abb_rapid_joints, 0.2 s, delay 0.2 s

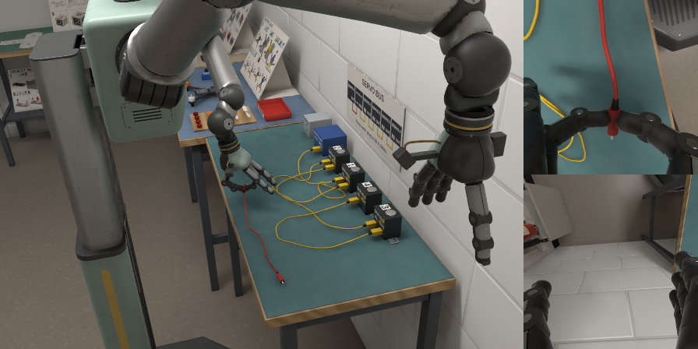R joints -20 132 -5 82 -65 43 8, 457 -614 433, 0 0 -100, 0 100 0, 126, tips 0 -75 145, 23 74 147, 0 74 147, -23 74 147. L joints 55 52 -110 130 -48 -56 124, 290 181 51, 23 -7 -97, -88 41 -24, 4, tips 0 14 127, 23 -84 143, 0 -7 130, -23 -82 144. Torso joints 870. Base. Camera 72 -1166 888, 17 85 -50, 97 -23 -6
T_ROB_R: MoveAbsJ [-20.4,132.3,-4.6,82.2,-64.7,42.9,8.4], vmax, fine, tool0;
T_ROB_R: g_MoveTo 126.1;
T_ROB_R: Set_thumb [0.0,-75.3,145.1];
T_ROB_R: Set_index [23.0,73.6,146.7];
T_ROB_R: Set_middle [0.0,73.6,146.7];
T_ROB_R: Set_ring [-23.0,73.6,146.7];
T_ROB_L: MoveAbsJ [55.5,52.4,-110.2,129.9,-47.7,-56.3,123.5], vmax, fine, tool0;
T_ROB_L: g_MoveTo 3.6;
T_ROB_L: Set_thumb [0.0,14.2,127.1];
T_ROB_L: Set_index [23.0,-84.0,143.1];
T_ROB_L: Set_middle [0.0,-7.1,129.8];
T_ROB_L: Set_ring [-23.0,-82.4,143.6];
Set_torso [869.7];
Set_base [0.0,0.0,0.0];

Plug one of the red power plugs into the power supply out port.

T_ROB_R: MoveAbsJ [-20.5,132.2,-4.5,82.2,-64.6,42.7,8.6], vmax, fine, tool0;
T_ROB_L: MoveAbsJ [54.8,64.7,-119.5,133.3,-10.5,-53.2,75.2], vmax, fine, tool0;
T_ROB_L: g_MoveTo 0.0;
T_ROB_L: Set_thumb [0.0,-3.4,116.0];
T_ROB_L: Set_index [23.0,-89.4,139.2];
T_ROB_L: Set_middle [0.0,21.2,105.8];
T_ROB_L: Set_ring [-23.0,-79.0,144.5];
Set_torso [871.0];
Set_base [-0.1,0.0,0.0];
